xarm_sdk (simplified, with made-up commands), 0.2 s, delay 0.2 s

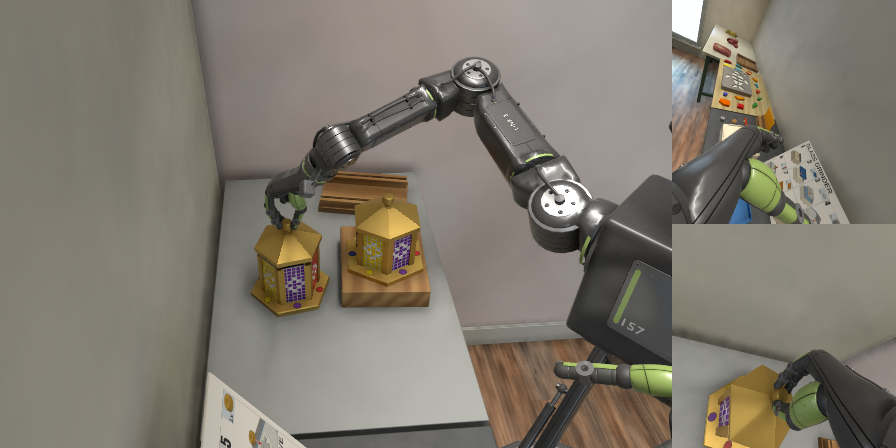R 241 -674 191, 0 0 -100, 40 -91 0, 12, tips 15 33 124, 24 60 126, 6 62 125, -10 42 56, -22 41 51. L 458 0 477, 60 -70 -38, -71 -69 16, 96, tips 15 12 123, 21 -106 124, 4 -106 125, -13 -107 122, -28 -104 102. Base. Camera 832 53 985, -54 -54 -65, -71 71 0
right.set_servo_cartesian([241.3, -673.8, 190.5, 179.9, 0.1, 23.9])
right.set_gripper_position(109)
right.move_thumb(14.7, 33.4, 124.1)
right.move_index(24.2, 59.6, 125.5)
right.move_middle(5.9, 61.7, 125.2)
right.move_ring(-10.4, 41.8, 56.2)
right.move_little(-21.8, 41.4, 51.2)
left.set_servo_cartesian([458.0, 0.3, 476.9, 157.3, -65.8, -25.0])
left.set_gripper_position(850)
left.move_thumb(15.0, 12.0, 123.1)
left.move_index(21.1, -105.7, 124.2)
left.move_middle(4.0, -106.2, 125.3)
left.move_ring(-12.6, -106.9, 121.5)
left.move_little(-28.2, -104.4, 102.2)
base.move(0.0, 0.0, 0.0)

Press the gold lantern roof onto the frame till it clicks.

right.set_servo_cartesian([242.6, -672.3, 188.4, 179.4, 0.0, 23.8])
right.set_gripper_position(0)
right.move_thumb(18.7, 63.0, 111.2)
right.move_index(21.0, 43.9, 119.4)
right.move_middle(5.6, 47.7, 118.2)
right.move_ring(-10.6, 42.1, 56.0)
right.move_little(-21.2, 41.3, 51.5)
left.set_servo_cartesian([457.9, 0.5, 477.0, 157.3, -65.8, -24.9])
base.move(0.0, 0.1, 0.0)
